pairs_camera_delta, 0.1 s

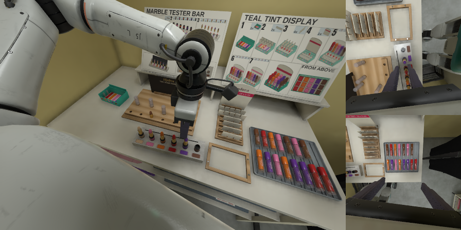R 438 67 210, 0 65 76, 88 36 -31, 128. L 42 53 414, 0 65 76, -26 74 -63, 30. Base. Head 28 49. Camera 1335, 0 -65 -76

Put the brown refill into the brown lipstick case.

R: position x=+0 y=+0 z=+0 | L: position x=-31 y=-29 z=+15 rotation rx=-0.1 ry=-0.1 rz=+0.0 | base forward=+0 left=+0 turn_left=+0.0
